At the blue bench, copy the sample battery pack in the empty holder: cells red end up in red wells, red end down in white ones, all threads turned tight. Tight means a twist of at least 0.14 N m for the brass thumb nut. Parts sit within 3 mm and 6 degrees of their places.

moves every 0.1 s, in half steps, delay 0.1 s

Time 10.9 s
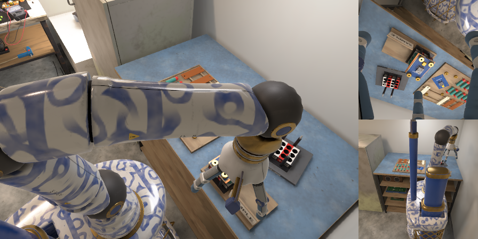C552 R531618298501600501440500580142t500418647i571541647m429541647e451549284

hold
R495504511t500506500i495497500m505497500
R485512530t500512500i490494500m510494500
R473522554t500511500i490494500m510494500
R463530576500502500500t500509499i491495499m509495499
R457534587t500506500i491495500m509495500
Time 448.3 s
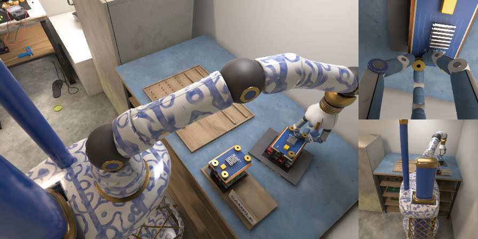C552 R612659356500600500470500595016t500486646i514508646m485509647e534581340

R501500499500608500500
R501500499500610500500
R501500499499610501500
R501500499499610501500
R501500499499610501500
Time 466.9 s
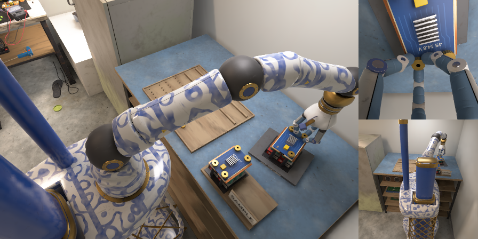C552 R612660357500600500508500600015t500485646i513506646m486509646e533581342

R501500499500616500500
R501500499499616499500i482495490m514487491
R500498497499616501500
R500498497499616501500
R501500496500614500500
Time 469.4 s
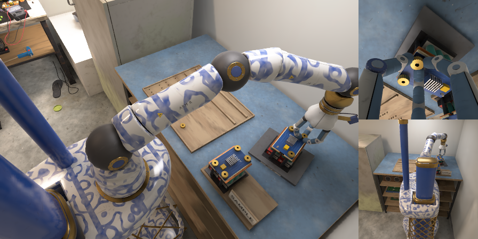C552 R612660356500600500435500424015t500483647i509511645m487508646e531588355

Rt500508497i494496497m506493496
Rt500501500i500501500m500501500
Rt500499500i501501500m499501500
R500500500t500499500i501501500m498500500
Rt500498500i501501500m498500500
Rt500498500i502501500m497500500
Rt500496499i506501500m494502500
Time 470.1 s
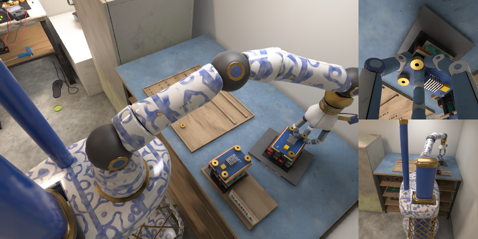C552 R612660356500600500435500424020t500481648i511512646m486510647e531588355

Rt500497499i507500501m494502500
Ri506499501m496501500
Rm499500500
R500498500i502499500
Rt500501500
R497486500
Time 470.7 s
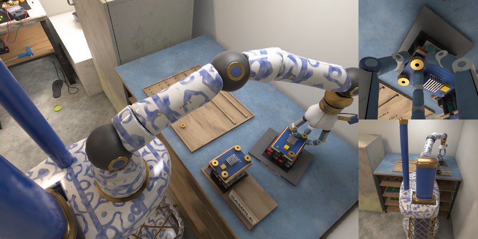C552 R612660356500600500435500424029t500477647i518511646m480511646e531588355

R496462501500496500500
R472458506500472500500
R431480517500436500500
R403494528500412500500
R392498531500402500500
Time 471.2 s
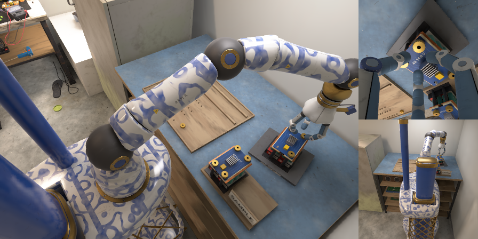C552 R605653358500600501454501411029t500478647i519511646m480511646e524578358

R392500528500400500500
R390500527499400501500
R389498528499398501500
R390498530500398503500
R392498528500400503500
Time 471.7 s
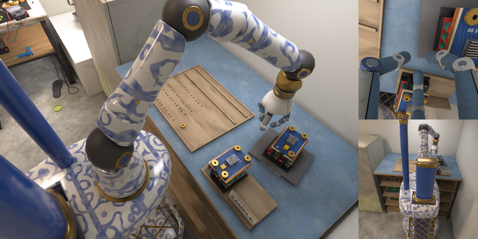C552 R579653365501600500535500406029t500478647i519511646m480511646e502555359

R393500527499400501500
R393500527499400501500
R393498527500400503500
R392498528500400503500
R393498527499402501500
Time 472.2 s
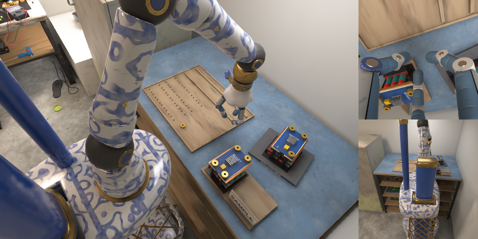C552 R547653374501600500599499483029t500478647i519511646m480511646e485542349

R393500527499400501500
R393500527500400503500
R401506527500402503500
R414520522500404503500
R434542517500428503500
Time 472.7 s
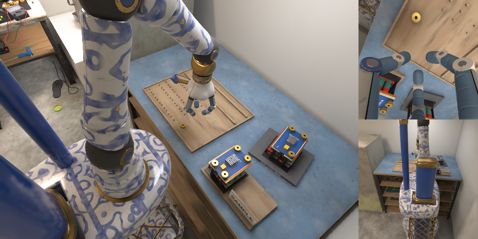C552 R518654382501600500572499570029t500478647i519511646m480511646e473536340

R456564511501466501500
R476576507501492501500
R492576503
R497556500
R500526497
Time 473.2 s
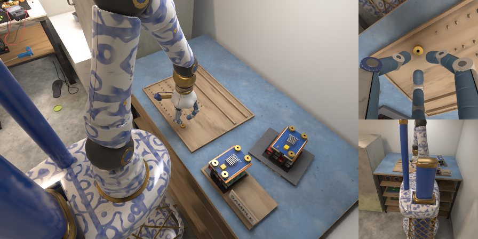C552 R507669385500600500545500589029t500478647i519511646m480511646e478540350

hold
R500498500
hold
hold
R503516500
R504532501
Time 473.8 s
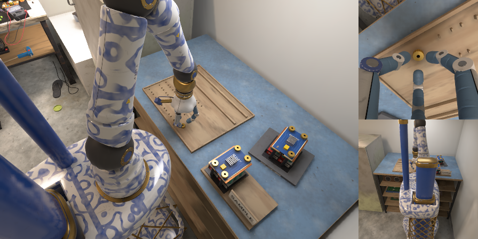C552 R507674384500600500545500589029t500478647i519511646m480511646e479542352

R503534503
R500528500
R500516497
hold
hold
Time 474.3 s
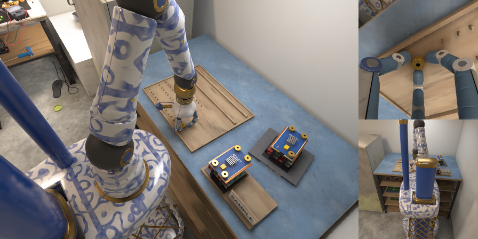C552 R508681385500600500545500589029t500478647i519511646m480511646e484545358

Rt500502500i498499500m502499500
Rt500505500i496498500m503498500
Rm504498500
Rt500505500i496498500m504498500
Rt500505500i496498500m504498500
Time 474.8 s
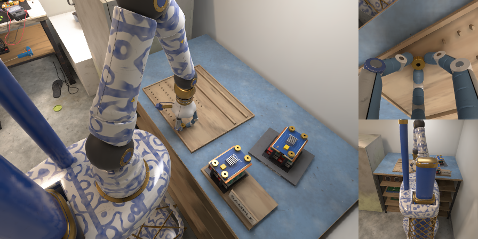C552 R508681384500600500545500589021t500482647i516509646m484510646e484545358

Rt500501500i499499500m504498500
Rt500503498i497498498m503498498
Rt500506497i492495496m507495496
R499500501t500507497i492495496
R500488500m507496496
R500476500
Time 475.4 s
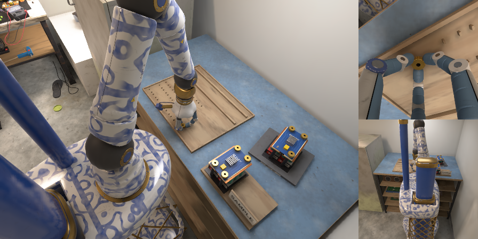C552 R508681385500600500545500589017t500484646i514509646m485508646e483545358

R500470500
R500472500
R501482499
hold
R500500500
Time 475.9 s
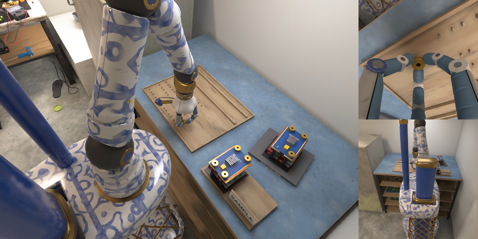C552 R508675385500600501545499589017t500484646i514509646m486509646e480542353

hold
R500494500
R500466500
R501432499
R503408497
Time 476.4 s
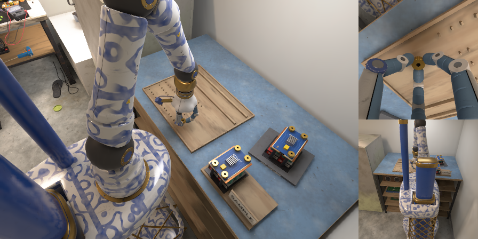C552 R508674385500600500545500589017t500484646i514509646m486509646e478541350

R510402496500498500500
R534426485499488501500
R560458472497474500500
R583482463497466500500t500506497i493495496m506495497
R594494458500464500500
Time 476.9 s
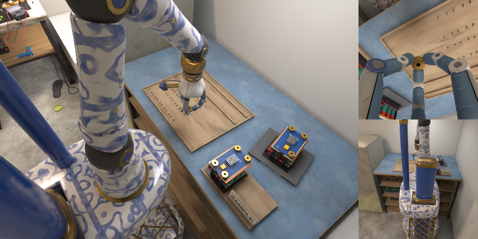C552 R513652382500600501539499592017t500484646i514509646m486509646e472535336

R596500456500462500500
R596500456500462500500e541512518
R598500456500462500500
R598500456500462497500
R597500455500462497500
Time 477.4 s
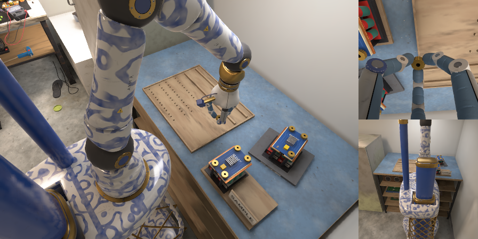C552 R538651370499600501505499600017t500484646i514508646m485508646e483539340

R597500455500462497500
R598500456500462497500
R596500456500462500500
R597500455500462500500
R596502456500464497500
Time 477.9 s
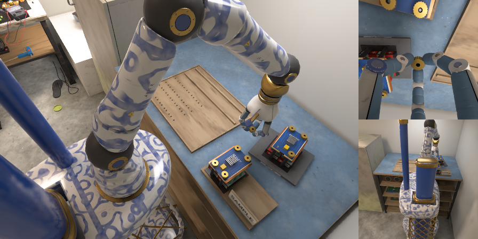C552 R565651357499600500469500595017t500484646i514508646m485508646e500546340

R583510463500468497500
R563518472500474497500
R534514485
R510504496501496499500
hold
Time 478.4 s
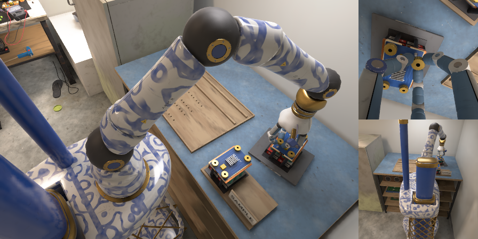C552 R586654347499600500443500582017t500484646i514508646m485508646e514555337

R500498500500500497500
R500500500
hold
R499502501
R501514501
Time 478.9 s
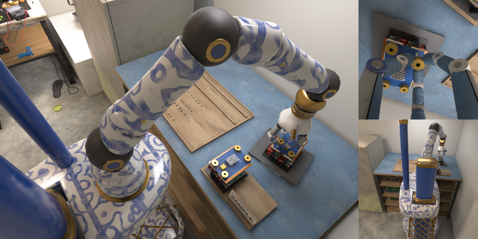C552 R586654347500600500443500582017t500484646i514508646m485508646e514554337

R504526501
R504524501
R501514501t500507497i494495497m506497497
R500508500
R500506500
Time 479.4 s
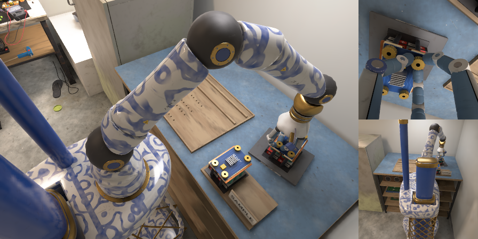C552 R587658347500600500443500582017t500484646i514508646m485508646e516556338

hold
hold
R500500500500544500500m504496498
R500500500500590500500e496506527
R500500500500606500500
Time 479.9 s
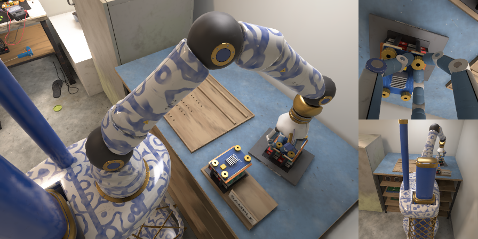C552 R587659347500600500446500584017t500484646i514508646m486509645e516557339

R501500499499598501500t500505498i496496498m503497499
R500500497499558501500t500502499i499499499m501499499
R497500497500510500500t500499500i500501500m499500500
R497496497501462499500t500498500i501501500m499500500
R499492499500430500500t500499500i500499500
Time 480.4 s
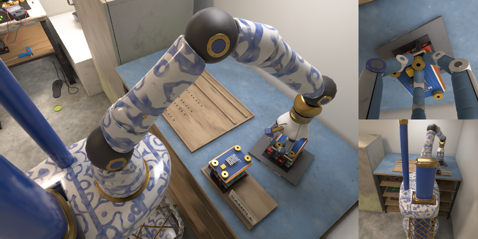C552 R587659347500600500516500599019t500483647i515509646m485510646e515558343

R500494500500412500500t500499500i501499500
R500498500501402501500t500498500i501500500m499501499
R500498500501398501500e505498480
R501498499500398500500
R500498500501398499500
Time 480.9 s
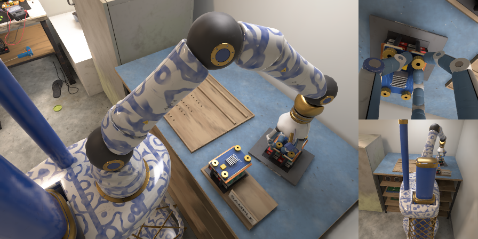C552 R587658347499600500438499579023t500480647i516509646m483510646e516557338

R500500500501398499500t500503500i498499500m500499501
R501500501501398499500t500505500i496498500m501498501
R502502507500404500500i496498500m500501500e509502462
R500502503500440500500t500499500i496498500
R500502500501480501500t500501499i497498498m503499499
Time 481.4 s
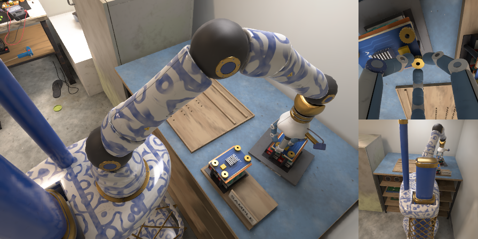C552 R587658347500600500400500504019t500484646i515508647m482510646e517556329

Rt500505498i494496496m508495497
Rt500506498
R499500501500508500500m505497498e500500494
R499500501500548500500t500504498e500500494
R499502501500590500500
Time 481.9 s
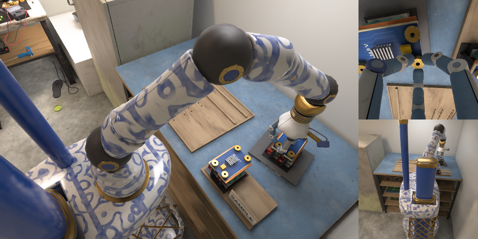C552 R587658347500600500401500489017t500485646i513507646m485509646e518556328

R499502501500610500500m504496498
R500500503500614500500
R501500501499616501500
R501502501499614501500
R501502501500614500500
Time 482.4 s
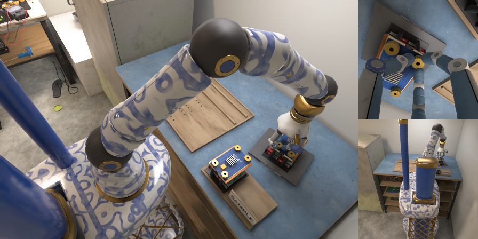C552 R587658347500600500427500568017t500484646i514507646m485510645e517556332

R503500500500614500500i492498497m502495499
R503500500499614501500
R503502500497614500500
R503502497499614499500
R503500497499614499500
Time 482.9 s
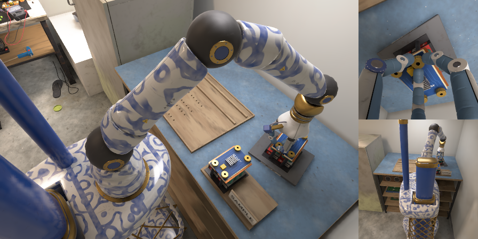C552 R587658347500600500536500593017t500484646i514507646m485509646e515557340

R503502497499614501500
R501502496499614501500e498510534
R501502496499616499500
R501502496499614499500
R500502494499614501500
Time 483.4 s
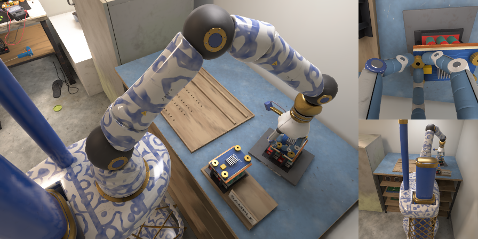C552 R587658347500600500597500523017t500484646i514507646m485509646e514558348

R500502494499614501500
R500502494497614500500
R497502494497614500500
R497502494499614501500e495518534
R497502494499614501500
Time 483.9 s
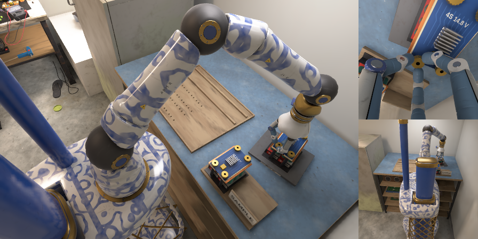C552 R587658347500600500558500419017t500484646i514507646m485509646e513561355

R499502496499616501500
R497502497497614500500t500504499i494499498m501497499
R497502497497614500500t500501500i498500500m501499500
R496502499499600501500t500500499i501500500m500501500
R499498499500520500500t500499500i502501500m499501500
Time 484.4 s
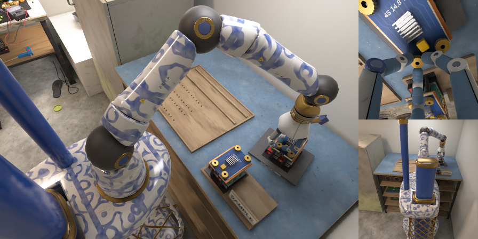C552 R587658347500600500466500406017t500483646i514506646m485508646e512567363

R499496499500434500500t500499500m498501500e500490489
R499496499500396500500t500499500i501501500
R500498500500388500500i501501500
R501498499501388499500t500500499
R501498499503388500500i501501500
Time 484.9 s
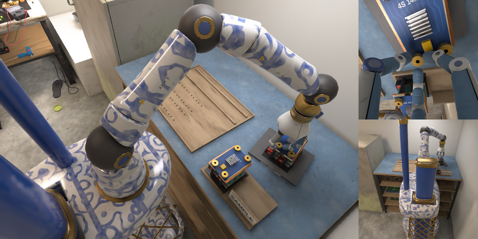C552 R587657347500600500491500400022t500481647i517507647m483509646e512564360

R500500500501388501500i501502500
R500500500500388500500t500499500
R499498501501388499500t500499501i500502500m499501500e501488476
R500498500503388500500
R500500500501388501500i500501500
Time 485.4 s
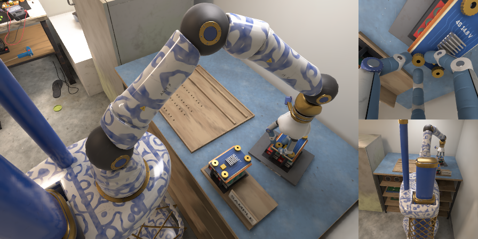C552 R587657347500600500588500453024t500480646i518509647m483510646e513560352

R500500500500388500500
R500500500501388499500
R500500500503388500500
R500500500501388501500
R500500500500388500500
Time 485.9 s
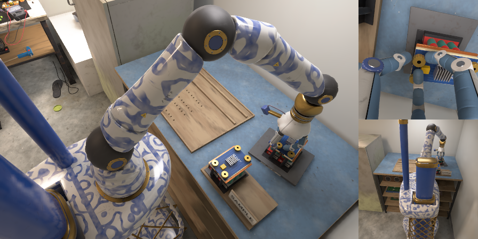C552 R587657347500600500589500545025t500480647i518510647m482510646e514557344

R500500500501390499500
R500498500501390499500
R500498500500388500500e505498480
R500500500500388500500
R500502500500388500500
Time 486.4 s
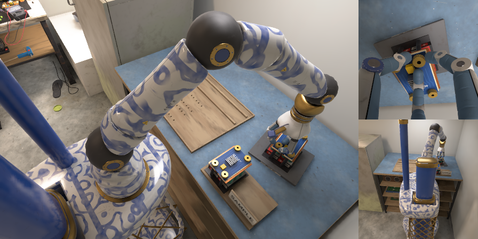C552 R587657347500600500494500600025t500480647i518510647m482510646e516556337

R500500500500388500500t500503500i497499500m501499501
R500502500501390501500t500505500i496498500m503498501
R500502500501396501500t500505500i496497500m504498500
R500502500501436499500t500505500i496497500m505497500
R500500503501478499500t500501499i498499499m504498498
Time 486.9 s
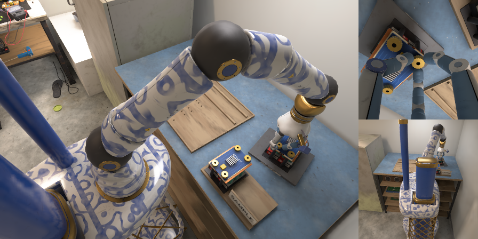C552 R587658346499600500411499546019t500484647i515509647m483509647e518556329

R501500504500496500500t500503498i495498497m510496495
R501502504t500504497i494497496m512496494
R501500504500508500500t500504498i495497497m511497495
R500500503500548500500t500503499i496498498
R500500503500590500500
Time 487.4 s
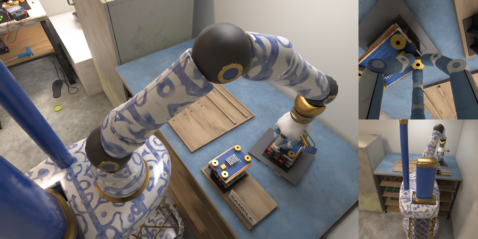C552 R587658346500600500407500537016t500486646i512507645m483509647e518556329

R500500503500608500500i494500498m509495496
R500500500500612500500m508494496
R500500500500614500500i492501497e492500534
R501500501499612499500i492502497m507494496
R501500501497612500500
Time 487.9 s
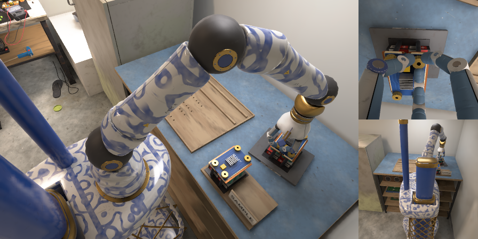C552 R587658347500600501479499598016t500485646i514506646m485510646e516556336

R501502499499612501500
R501502499500612500500
R501500499499610499500
R503502497499612499500
R503502497500612500500
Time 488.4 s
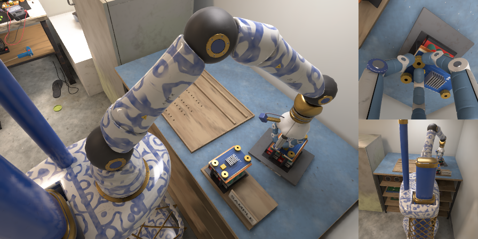C552 R587658347500600500575500566016t500485646i514506645m486510646e515557343

R501502496499612501500
R501500496499614501500
R501500496497612500500i491502498m506494497e495512534
R500502494497612500500
R500502494497612500500
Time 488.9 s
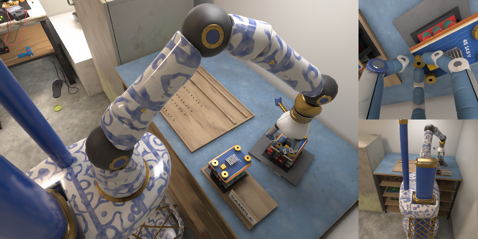C552 R587658347500600501594500467016t500485646i515506646m486509646e513560351

R500502494499614501500
R500502494499612501500
R497502494497612500500
R497502494497614500500e493520535
R497502494499612501500t500504498i494500498m505497498
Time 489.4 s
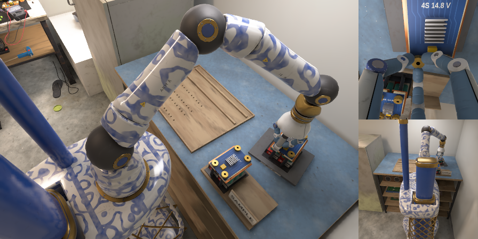C552 R587658347500600501517501401016t500484647i514506646m485508646e513563359

R496502496499612501500t500501499i498501499m502499499
R496502496499598501500t500499500i501500500m500501500
R497498497499520501500t500499500i501502500m499501500
R499496499499434501500t500499500i501502500m498501500
R499496499500396500500t500499500i502502500m497501500
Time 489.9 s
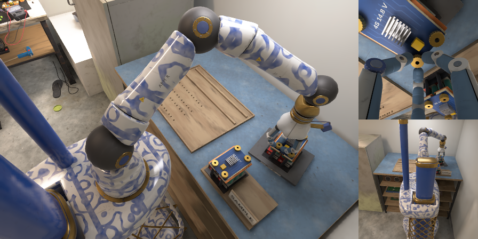C552 R587658347500600501440501420019t500482647i515506646m485509647e512567364

R499498499501388499500t500499499m498501500e501482476
R500498500501386499500
R501498499500388500500
R500500500501386501500t500499500i500501500
R500500500503388500500
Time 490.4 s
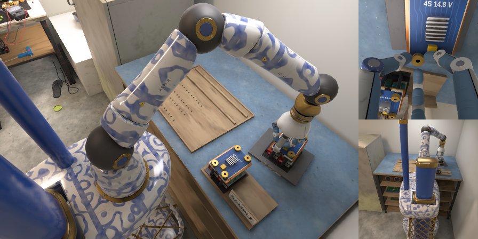C552 R587657347500600500542500409024t500480646i517508646m482510647e512562357

R500500500501388499500i500502500
R500498500501388499500
R500500500501388501500
R501500499500388500500
R500500500500388500500e504494479
